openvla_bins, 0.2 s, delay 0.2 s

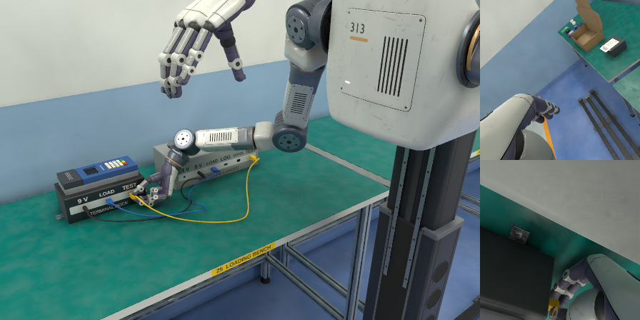R -311 107 1263, -87 36 -34, 24 91 35, 4, tips 12 36 124, 23 56 126, 6 55 126, -10 43 56, -22 42 51. L -49 -115 599, 1 90 43, 82 -25 51, 96, tips 15 12 123, 21 -106 124, 4 -106 125, -13 -107 122, -28 -104 102. Base. Camera 677, -1 -90 -43

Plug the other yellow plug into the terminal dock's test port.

126 126 130 127 128 129 0 128 128 128 128 128 128 128 128 128 128 128 128 128 128 128 128 128 128 128 128 128 255 128 128 128 128 128 128 128 128 128 128 128 128 128 128 128 128 128 128
